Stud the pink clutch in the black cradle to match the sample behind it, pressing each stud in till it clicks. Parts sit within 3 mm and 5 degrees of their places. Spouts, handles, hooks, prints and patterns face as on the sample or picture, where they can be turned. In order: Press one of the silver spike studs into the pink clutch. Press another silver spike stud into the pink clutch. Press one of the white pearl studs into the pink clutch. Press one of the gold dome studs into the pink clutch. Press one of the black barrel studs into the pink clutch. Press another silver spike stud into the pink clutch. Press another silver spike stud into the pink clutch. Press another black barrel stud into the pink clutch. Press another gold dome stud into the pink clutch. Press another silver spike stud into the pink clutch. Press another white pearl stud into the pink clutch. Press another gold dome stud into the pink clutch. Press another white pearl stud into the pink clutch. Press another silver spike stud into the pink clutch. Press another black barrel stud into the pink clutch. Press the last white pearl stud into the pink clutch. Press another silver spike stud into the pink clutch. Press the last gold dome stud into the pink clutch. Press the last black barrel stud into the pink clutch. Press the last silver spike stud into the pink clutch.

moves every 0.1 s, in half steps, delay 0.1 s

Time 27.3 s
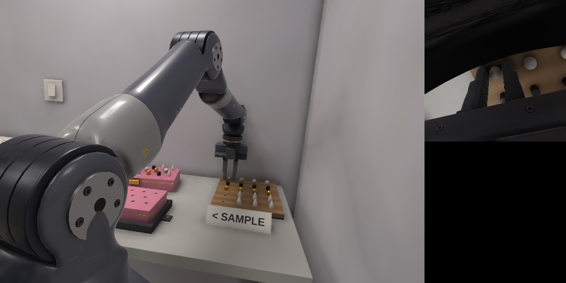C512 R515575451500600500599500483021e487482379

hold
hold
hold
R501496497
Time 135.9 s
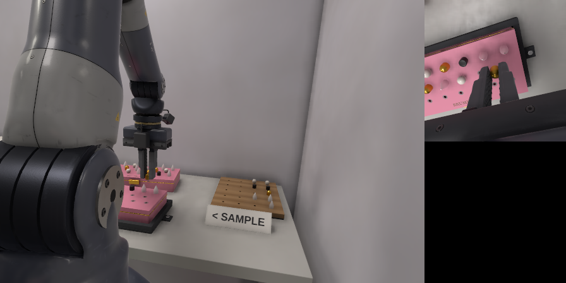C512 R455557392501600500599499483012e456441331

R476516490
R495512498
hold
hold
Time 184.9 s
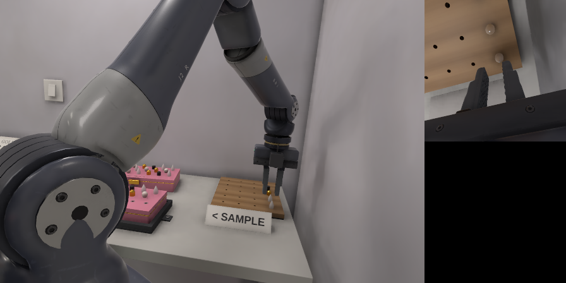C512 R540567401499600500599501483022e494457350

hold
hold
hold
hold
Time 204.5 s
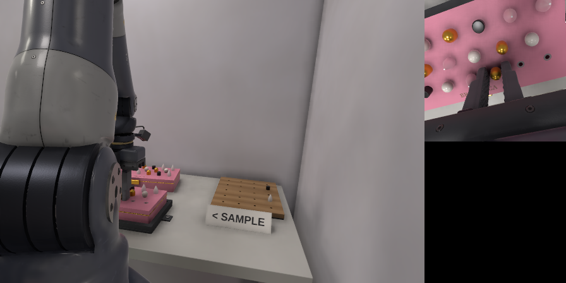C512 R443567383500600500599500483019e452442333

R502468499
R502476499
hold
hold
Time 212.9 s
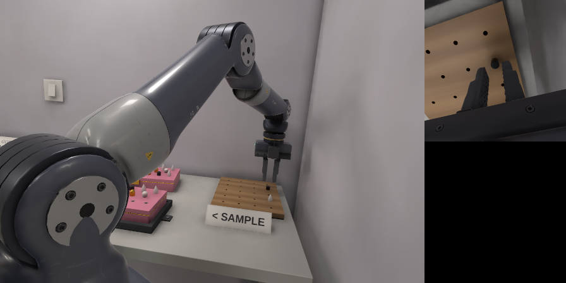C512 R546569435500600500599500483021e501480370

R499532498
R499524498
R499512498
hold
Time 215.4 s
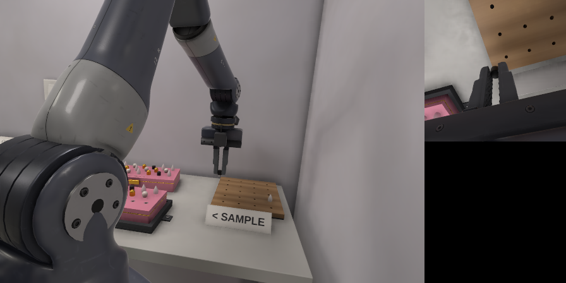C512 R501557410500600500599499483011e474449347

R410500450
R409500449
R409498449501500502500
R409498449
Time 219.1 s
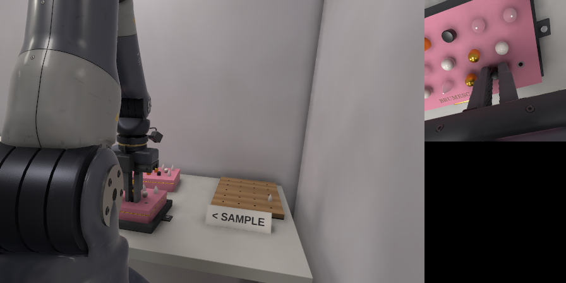C512 R452568382500600500599500483011e455441332

hold
R500496500501500502510
hold
hold
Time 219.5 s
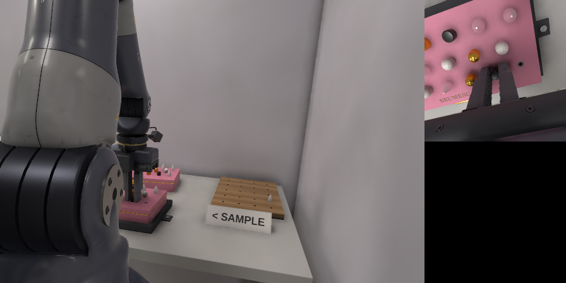C512 R451567382500600500599500483017e455441332

hold
R502496499
R502478499
R506460499
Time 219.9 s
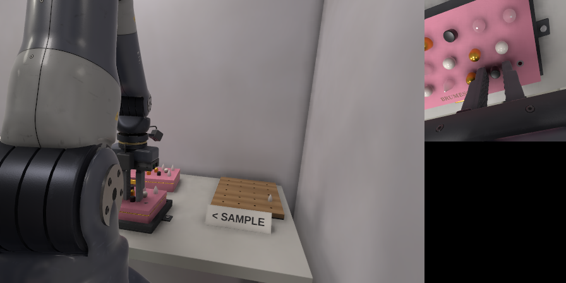C512 R451566382500600500599500483021e455441331

R533454507
R562458519
R587478526
R601496532
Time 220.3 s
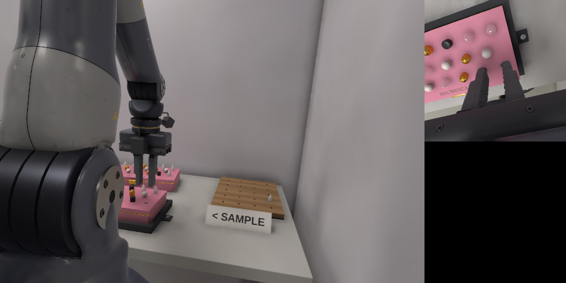C512 R461557385499600501599501483021e457439325

R606504534
R608506533
R608508533
R608508533
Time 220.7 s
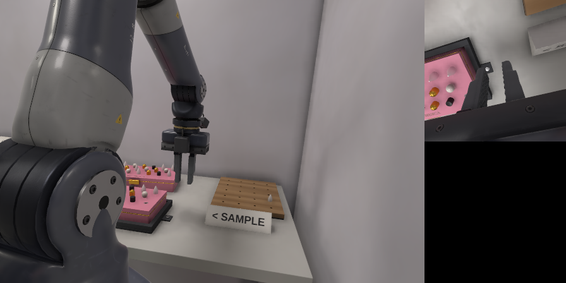C512 R483558393499600500599501483021e464441332

R608506533
R606506532
R606508532
R606508532
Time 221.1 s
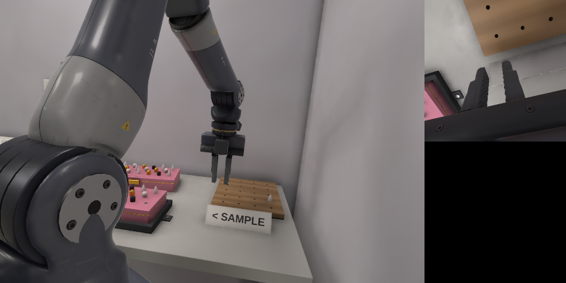C512 R507559400499600500599501483021e475446342

R606506534
R606506532
R600516530
R592526528501500497500
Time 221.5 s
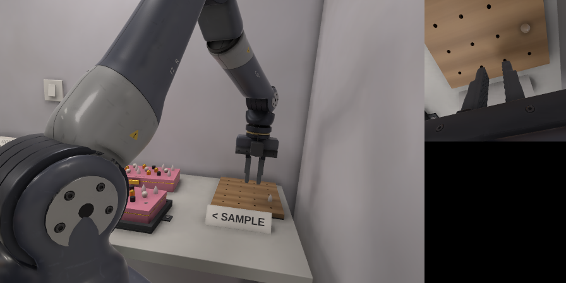C512 R530561408499600500599501483021e488455350

R568534521
R540534511
R516520505
hold
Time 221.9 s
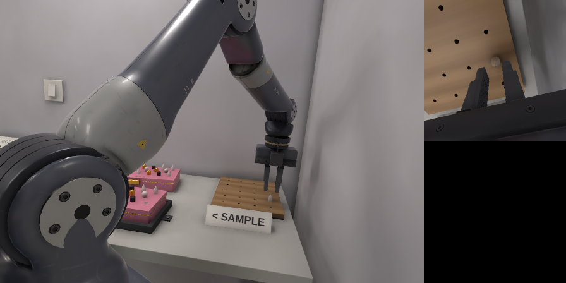C512 R543568412499600500599501483021e498464357

hold
hold
hold
R496498497
hold
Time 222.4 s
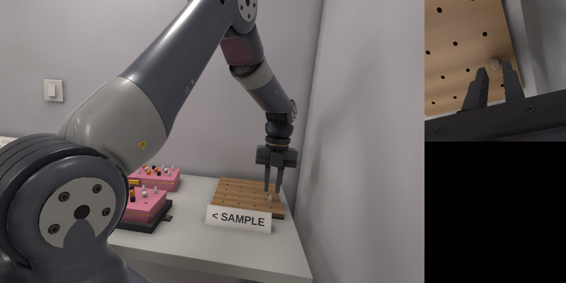C512 R543568413500600500599500483021e498464357

hold
hold
R499516498
R499532498
R499532498
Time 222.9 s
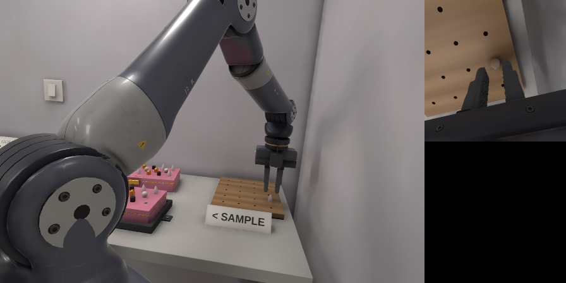C512 R543570412500600500599500483021e498465357

R499524498
hold
R499502498
hold
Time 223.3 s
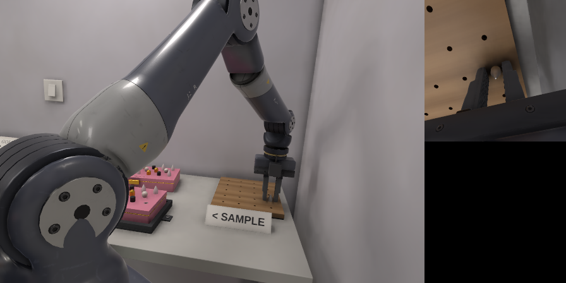C512 R542575412500600500599500483021e500467359

R501498497500500500479
hold
hold
hold
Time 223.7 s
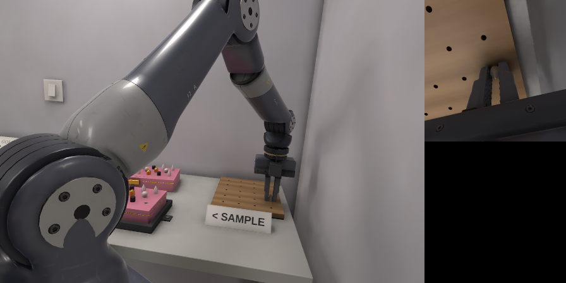C512 R543575412500600500599500483012e500467359

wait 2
R499488498
R499470498
R494444497
R485418492
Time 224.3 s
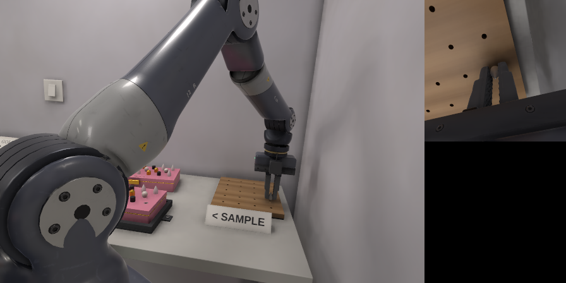C512 R543572412500600500599500483011e499466358

R462420484
R430448471
R409476465
R401492462
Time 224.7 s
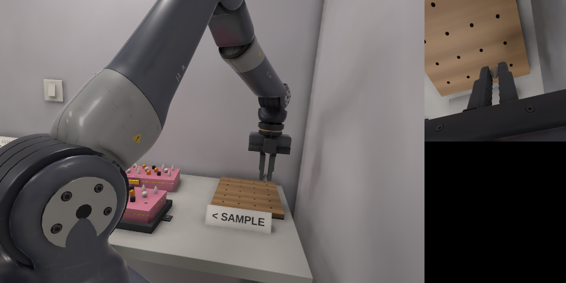C512 R534558409500600501599500483011e490456351

R400498461
R401498462
R398498462
R400500461
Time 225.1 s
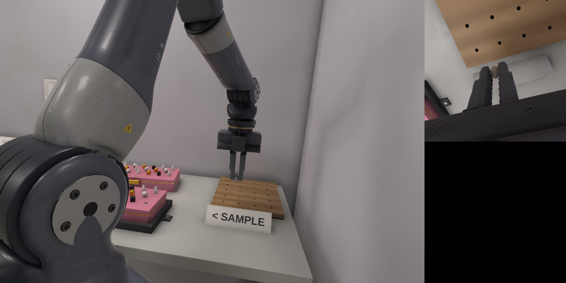C512 R512557401500600500599500483011e478447342

R402500461
R401498462
R401498462
R400498461
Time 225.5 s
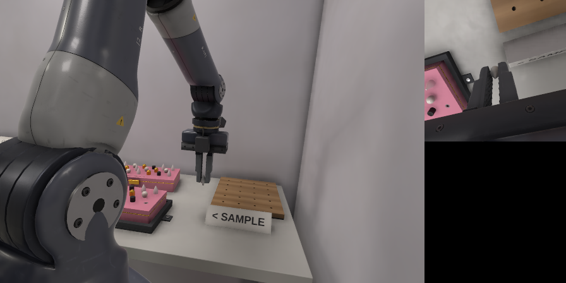C512 R490557392501600500599499483011e467442333

R401500462
R401502462
R418506469
R440514477
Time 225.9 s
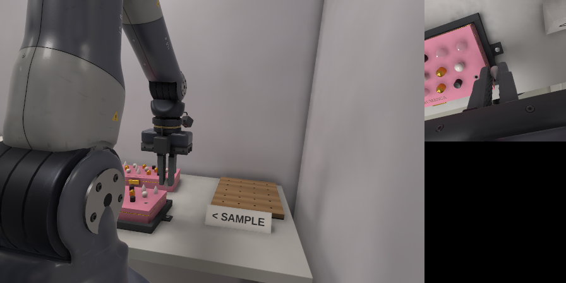C512 R468557384501600500599499483011e459439324

R467516488
R488514495
R499508498
hold
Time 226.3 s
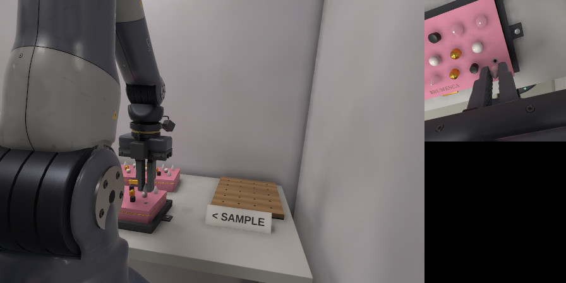C512 R460560380500600500599500483011e457439323

hold
R502500499
hold
R503500501
R503502501
hold
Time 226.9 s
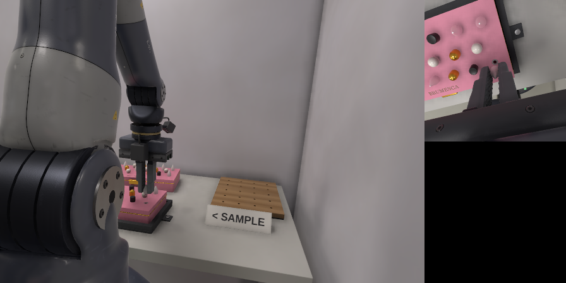C512 R460561380500600500599500483011e457439324

hold
R502498499
hold
R501504497
R499516498
R499524498
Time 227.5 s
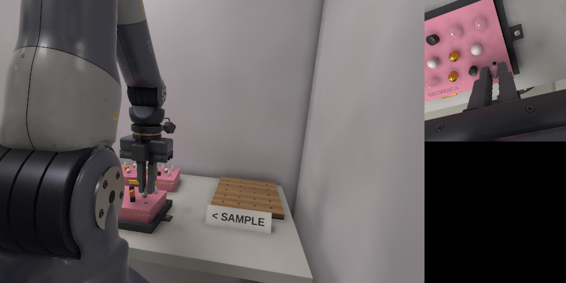C512 R460561380500600500599500483011e458439325

R500522500
R502520499
R502518499
R502518499
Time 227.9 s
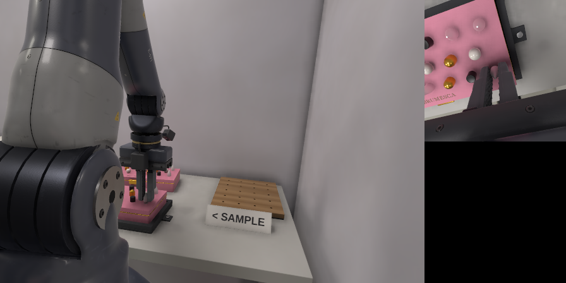C512 R460566380500600500599500483011e458440329

R502520499
R502522499
R502522499
R501514497
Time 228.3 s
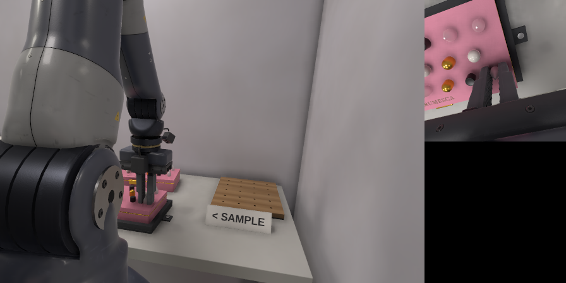C512 R460568380500600501599500483012e458441331

R501502497
R501496497
R502494499
hold
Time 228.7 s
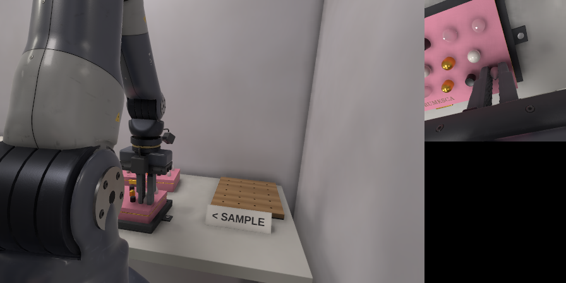C512 R460568380500600500599500483011e458441331

hold
hold
R499496498500500500510
hold
hold
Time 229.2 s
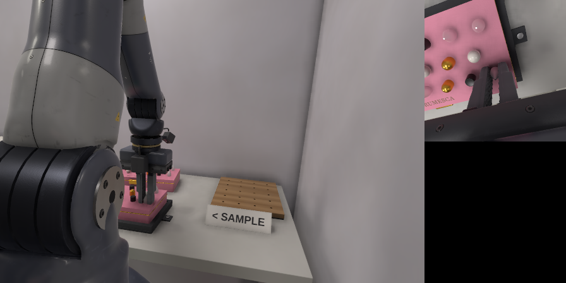C512 R460567380501600500599499483015e458441330

hold
R502488499
R502470499
R502442495
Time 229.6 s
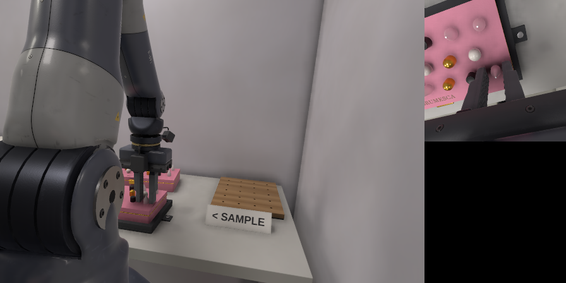C512 R460566380501600500599499483021e458440329

R500414487
R497402472499500503539
R493404456
R492420452500500500500
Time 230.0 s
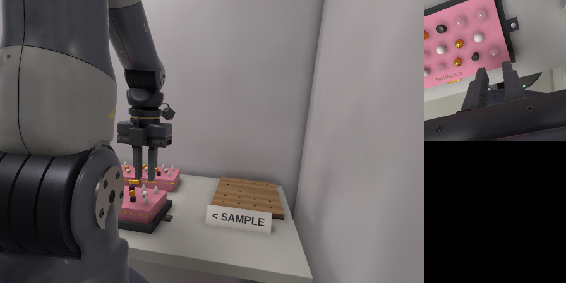C512 R459549378500600500599500483026e457438312

R494442460
R496466475
R499488489
hold
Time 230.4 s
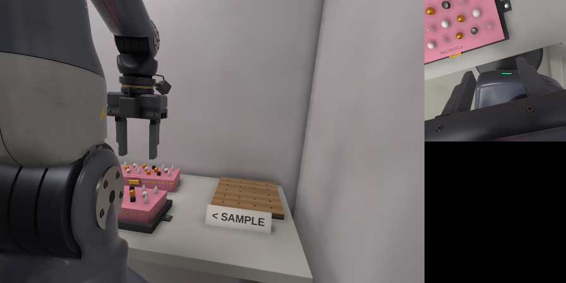C512 R458536369500600501599500483060e456439294

hold
hold
hold
hold
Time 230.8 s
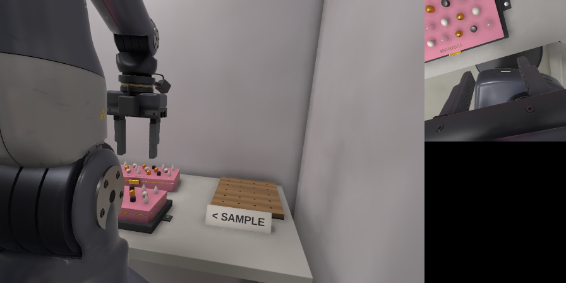C512 R458536369500600500599500483060e456439294

hold
hold
hold
hold
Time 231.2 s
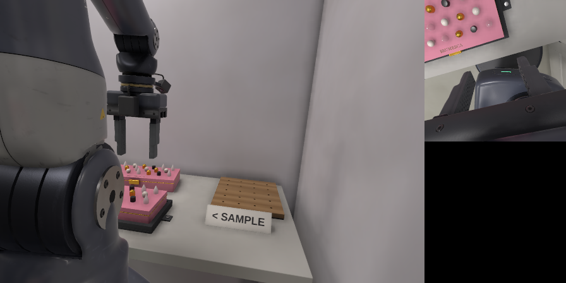C512 R458536369500600500599500483060e456439294

hold
hold
hold
hold
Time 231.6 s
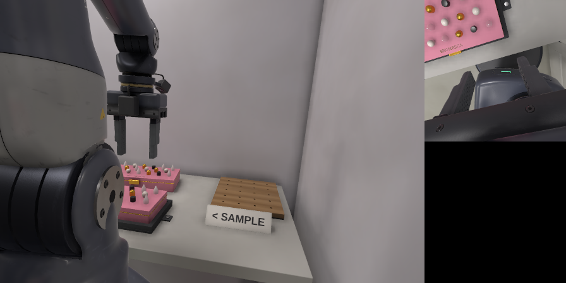C512 R458536369500600500599500483060e456439294

done
